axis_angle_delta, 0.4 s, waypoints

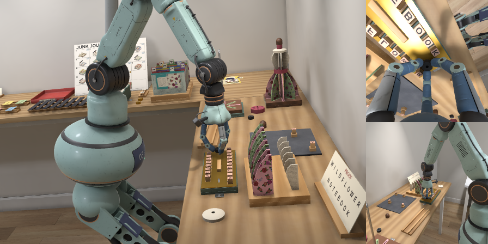R 360 -173 48, 0 0 -100, -45 89 0, 20, tips 0 -18 147, 16 9 146, -15 9 146. Base. Camera 525 -1549 604, -18 93 -31, 98 16 -11

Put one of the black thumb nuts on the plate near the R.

position: 0.0 0.0 -0.7; gripper: 0.5; thumb: 0.0 0.5 -0.2; index: -0.8 -0.5 -0.4; middle: 0.8 -0.5 -0.4
base: 0.0 0.0 0.0
